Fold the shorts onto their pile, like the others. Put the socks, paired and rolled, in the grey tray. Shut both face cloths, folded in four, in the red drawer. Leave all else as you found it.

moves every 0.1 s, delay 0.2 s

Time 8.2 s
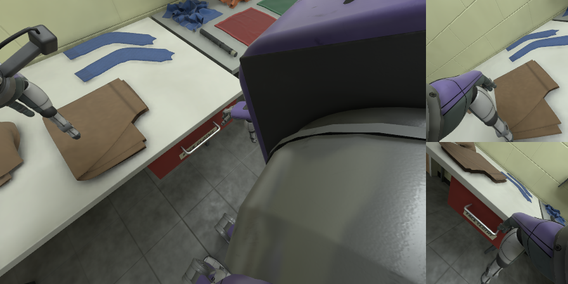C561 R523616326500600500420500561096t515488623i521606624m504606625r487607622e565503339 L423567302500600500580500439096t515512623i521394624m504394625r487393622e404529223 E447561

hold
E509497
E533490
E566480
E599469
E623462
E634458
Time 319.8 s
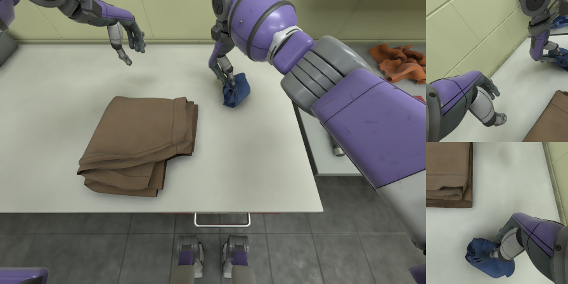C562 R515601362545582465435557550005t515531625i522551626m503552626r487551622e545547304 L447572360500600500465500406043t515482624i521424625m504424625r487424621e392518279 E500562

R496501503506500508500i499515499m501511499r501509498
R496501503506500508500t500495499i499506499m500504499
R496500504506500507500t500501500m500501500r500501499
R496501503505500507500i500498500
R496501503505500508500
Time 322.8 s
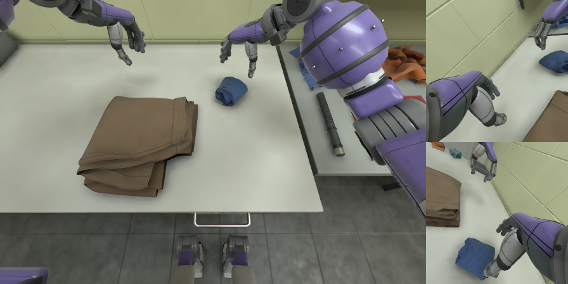C562 R520583361494600504422493562084t515497624i521596625m504596625r487597622e582563289 L447572360500600500465500406043t515482624i521424625m504424625r487424621e391518278 E500562

R497510493504498505500t500492498r500507500
R496509493504498505500i500504499r500505500
R496510493504497505500
R497511493503498505500
R499513496502499504500
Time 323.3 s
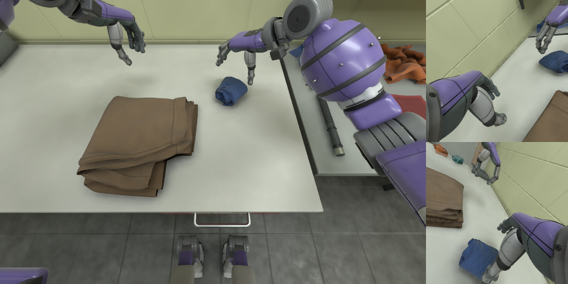C562 R518587359488599509421485559096t515488623i521605624m504606625r487605622e584568285 L447572360500600500465500406043t515482624i521424625m504424625r487424621e391518278 E500562

R499516499
R499517500501500501500
R499518500
R500517500501500501500
R500518500
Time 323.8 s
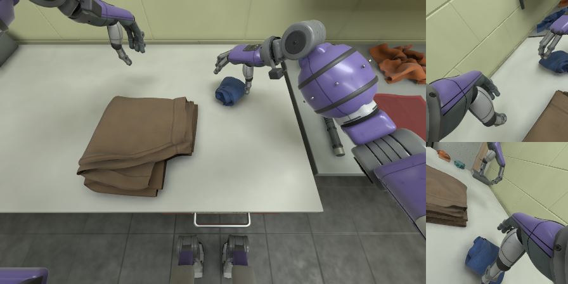C562 R517594357482598512421478557096t515488623i521606624m504606625r487606622e585573280 L447572360500600500465500406043t515482624i521424625m504424625r487424621e391518278 E500562

R500518500501500501500
R500516500
R500510500
hold
hold
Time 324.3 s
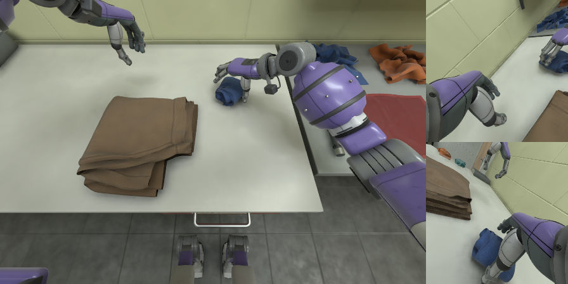C562 R517604357480597514421476556096t515488623i521606624m504606625r487606622e584577276 L447572360500600500465500406043t515482624i521424625m504424625r487424621e391518278 E500562

hold
Rt500510501i500492501m500495500r500497500
Rt500516501i500486501m500490500r500491500
Rt500517501i500485501m500487500r500489500
Rt500514500i500487500m500487500r500489500
Rt500514500i500488500m500487500r500489500
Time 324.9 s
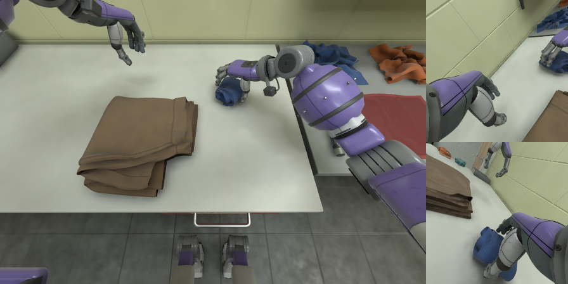C562 R516604357480597514421476556082t515500624i521595625m504599625r487600622e584577276 L447572360500600500465500406043t515482624i521424625m504424625r487424621e391518278 E500562

Rt500513500i500488500m500488500r500489500
R500501500t500512500i500488500m500488500r500488500
Ri500495500m500488500r500488500
Rt500501500i500495500m500494500r500488500
R500500500t500501500i500496500m500495500r500495500
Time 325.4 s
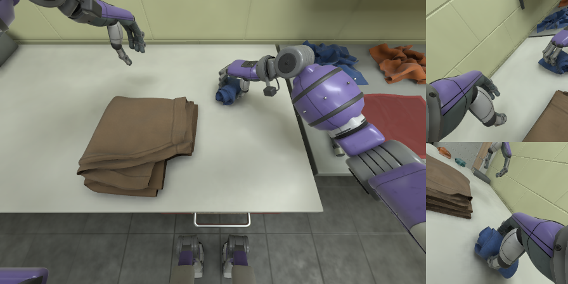C562 R517605357480597514421476556044t515519624i521576625m504579625r487582622e584577276 L447572360500600500465500406043t515482624i521424625m504424625r487424621e391518278 E500562

Rt500499500i500498500m500499500r500494500
Rt501517497i500491498m500495499r500495500
Rt503532491i500483496m500491498r500494500
Rt503533489i500481495m500489497
Rt502519494i500487497r500495500
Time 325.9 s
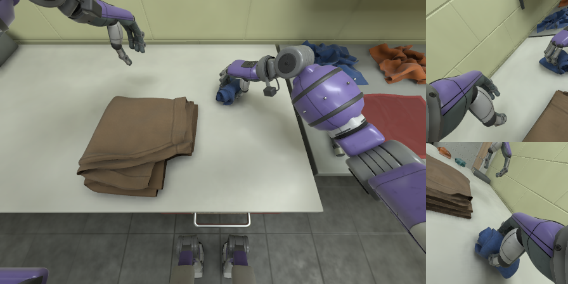C562 R517605357480597514421476556029t515527623i521569625m504572625r487571622e584577276 L447572360500600500465500406043t515482624i521424625m504424625r487424621e391518278 E500562

Rt501507498i499491498m500494499r500494500
Rt501503500i499494499m500496500
R500501500t501501500i500495499r500495499
Rt500499501i500497500m500497500
Rt500499501i500498500m500498500r501496499
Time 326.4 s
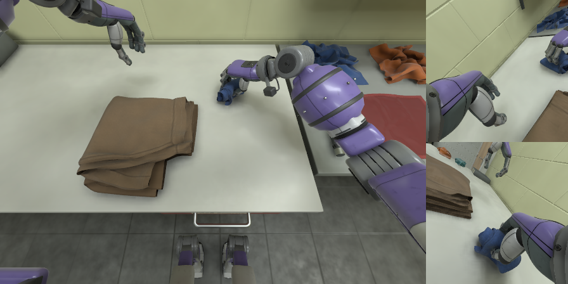C562 R517605357480597514421476556017t516533623i521565625m504567625r487564622e584577276 L447572360500600500465500406043t515482624i521424625m504424625r487424621e391518278 E500562

R500501500t500499500
R500502500
Rt500501500m500499500r500498500
Rt499501500i500499500
R500501500t499500500
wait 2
R500502500
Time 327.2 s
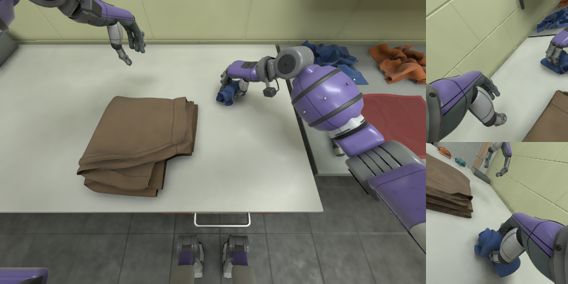C562 R517605357480597514421476556023t515527624i521565625m504565625r488561622e584577276 L447572360500600500465500406043t515482624i521424625m504424625r487424621e391518279 E500562

hold
hold
Rt500501500
R500501500
R500502500
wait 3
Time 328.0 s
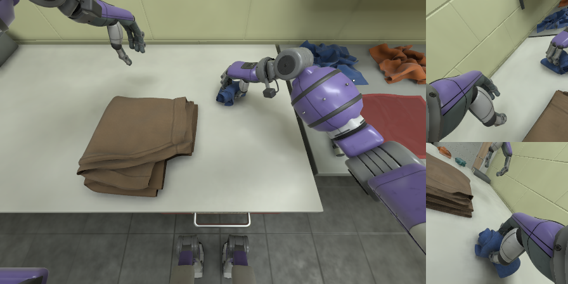C562 R517606357480597514421476556024t515526624i521565625m504565625r488561622e584577276 L447572360500600500465500406043t515482624i521424625m504424625r487424621e391518279 E500562

R500502500
hold
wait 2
R499492500
R500483500
R500479501
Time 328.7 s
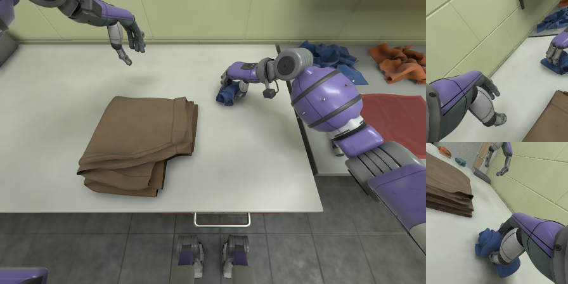C562 R517606357480597514421476556024t515526624i521565625m504565625r488561622e584577276 L447572360500600500465500406043t515482624i521424625m504424625r487424621e391518279 E500562

R500477501
R498473499500504500500
R497468497500508500500
R495467496500510501500
R495467496500510500500
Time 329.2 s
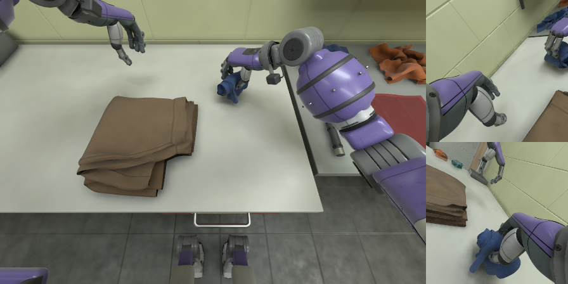C562 R516593357481597515423476560024t516526624i521565625m504565625r488560622e585574278 L447572360500600500465500406043t515482624i521424625m504424625r487424621e391518278 E500562

R495466497500510500500
R495469497500509500500
R497481498500506500500
hold
hold
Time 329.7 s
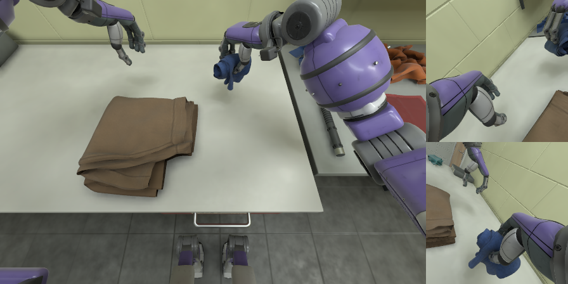C562 R514576355483597518435475572024t515526624i521565625m504565625r488560622e584571282 L447572360500600500465500406043t515482624i521424625m504424625r487424621e391518278 E500562

hold
hold
hold
hold
hold
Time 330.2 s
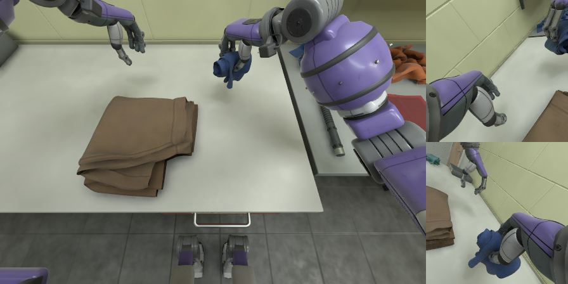C562 R514576355484597518436476573024t515526624i521565625m504565625r488560622e584570283 L447572360500600500465500406043t515482624i521424625m504424625r487424621e392518278 E500562

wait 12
B500502500
B500503500
B500505500
B500506500
B500508500
B500509500
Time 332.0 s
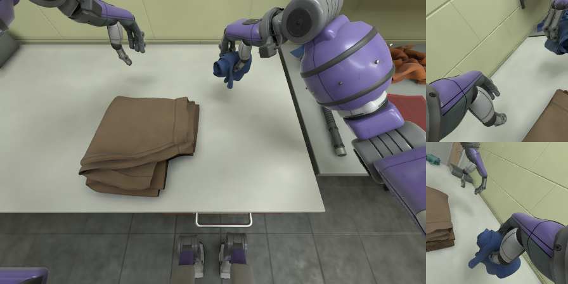C562 R514576355484597518436476573024t515526624i521565625m504565625r488560622e584570283 L447572360500600500465500406043t515482624i521424625m504424625r487424621e392518278 E500562

B500510500
B500512500
B500514500
B500515500
B500516500
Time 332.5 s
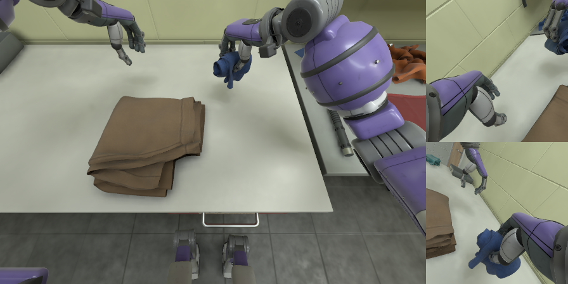C562 R514576355484597518436476573024t515526624i521565625m504565625r488560622e584570283 L447572360500600500465500406043t515482624i521424625m504424625r487424621e392518278 E500562

B500518500
B500519500
B500521500
B500522500
B500523499
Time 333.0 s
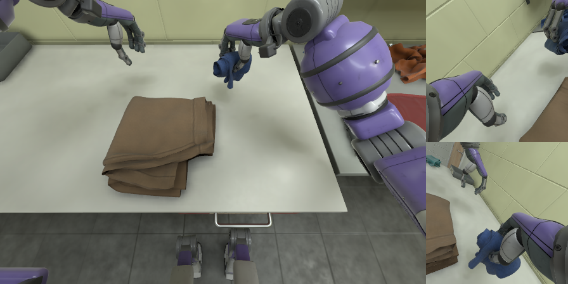C562 R514576355484597518436476573024t515526624i521565625m504565625r488560622e585570283 L447572360500600500465500406043t515482624i521424625m504424625r487424621e393518278 E500562

B500524499
B500525500
B500528500
B500528500
B500529500
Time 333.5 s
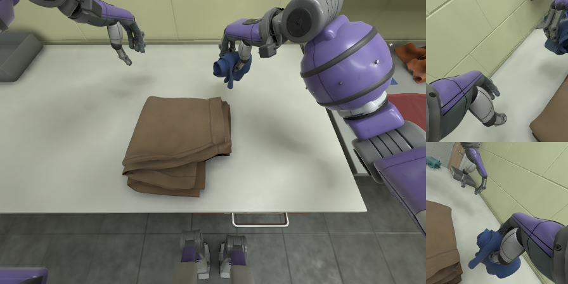C562 R514576355484597518436476573024t515526624i521565625m504565625r488560622e585570283 L447572360500600500465500406043t515482624i521424625m504424625r487424621e393518278 E500562

B500530500
B500531500
B500532500
B500534500
B500534500
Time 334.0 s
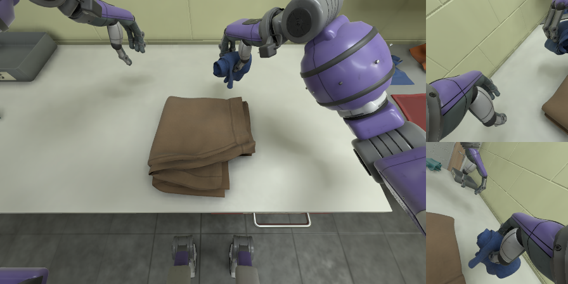C562 R514576355484597518436476573024t515526624i521565625m504565625r488560622e585570283 L447572360500600500465500406043t515482624i521424625m504424625r487424621e393518278 E500562

B500535499
B500536499
B500537500
B500538500
B501537500
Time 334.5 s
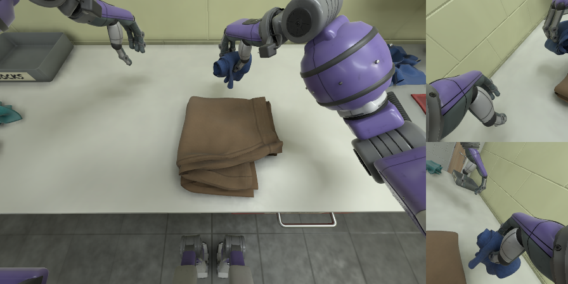C562 R514576355484597518436476573024t515526624i521565625m504565625r488560622e586570283 L447572360500600500465500406043t515482624i521424625m504424625r487424621e393518278 E500562

B501538500
R501500500 B500540500
B500540500
B500540500
B500540499
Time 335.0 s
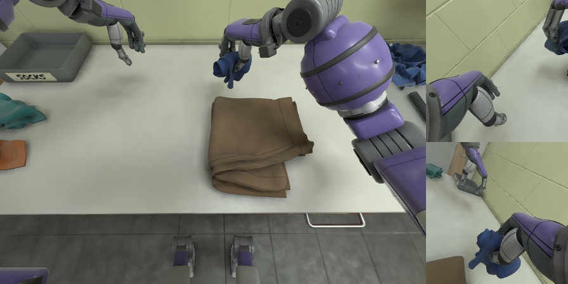C562 R514576355484597518436476573024t515526624i521565625m504565625r488560622e586570283 L447572359500600500465500406043t515482624i521424625m504424625r487424621e394518278 E500562

B500540499
B500541500
B500541500
B500541500
B500542500
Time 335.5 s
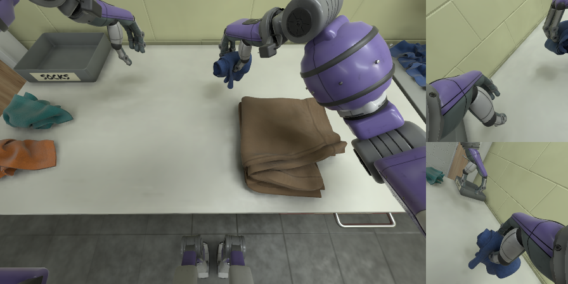C562 R514576355484597518436476573024t515526624i521565625m504565625r488560622e586570283 L447572360500600500465500406043t515482624i521424625m504424625r487424621e394518278 E500562

B500542500
B500542499
B500542499
B500541500
B500541500
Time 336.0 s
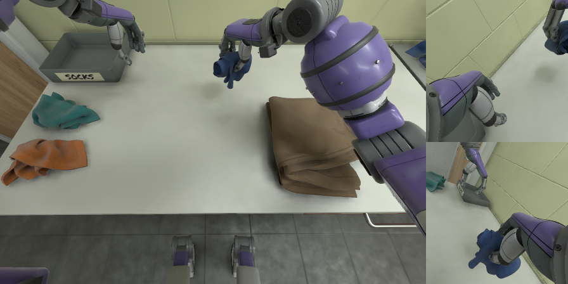C562 R514576355484597518436476573024t515526624i521565625m504565625r488560622e586570283 L447572360500600500465500406043t515482624i521424625m504424625r487424621e394518278 E500562

B500541500
B500542500
B500541500
B500540500
B500540499
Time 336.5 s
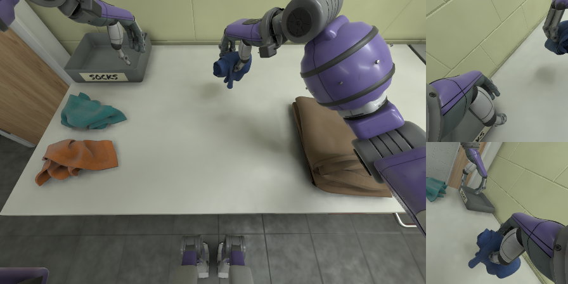C562 R514576355484597518436476573024t515526624i521565625m504565625r488560622e586570283 L447572360500600500465500406043t515482624i521424625m504424625r487424621e394518278 E500562

B500539499
B500538500
B501538500
B501538500
B500537500
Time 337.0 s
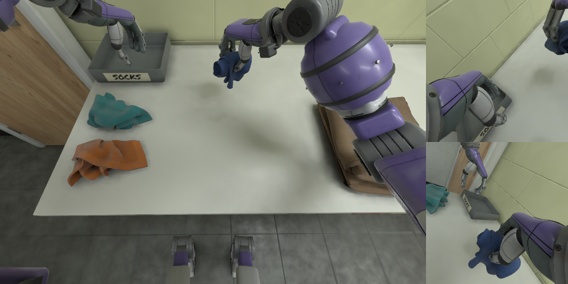C562 R514576355484597518436476573024t515526624i521565625m504565625r488560622e586570283 L447572360500600500465500406043t515482624i521424625m504424625r487424621e394518278 E500562

B500536500
B500535500
B500535500
B500533500
B500533499
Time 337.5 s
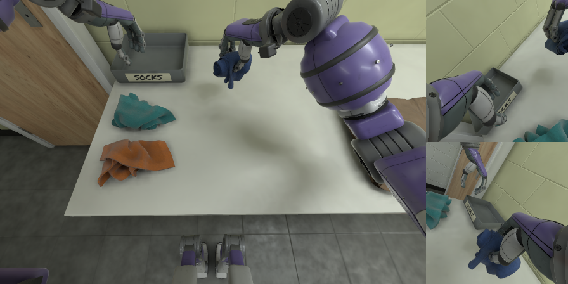C562 R514576355484597518436476573024t515526624i521565625m504565625r488560622e586570283 L447572360500600500465500406043t515482624i521424625m504424625r487424621e393518278 E500562

B500531499
B500530500
B500529500
B500528500
B500527500
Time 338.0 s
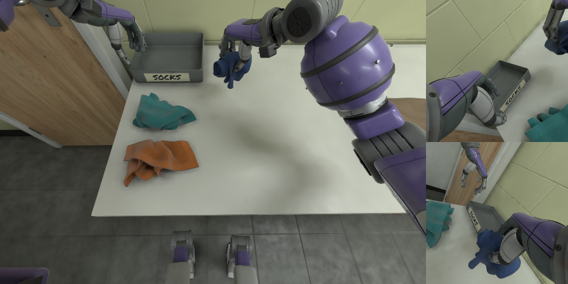C562 R514576355484597518436476573024t515526624i521565625m504565625r488560622e585570283 L447572360500600500465500406043t515482624i521424625m504424625r487424621e393518278 E500562

B500526500
B500524500
B500523500
B500522500
B500521500
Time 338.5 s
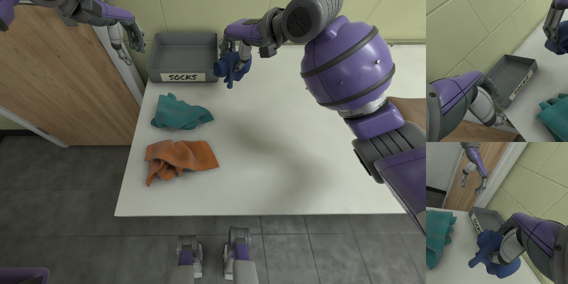C562 R514576355484597518436476573024t515526624i521565625m504565625r488560622e585570283 L447572360500600500465500406043t515482624i521424625m504424625r487424621e393518278 E500562

B500520500
B500518499
B500516500
B500515500
B500513500
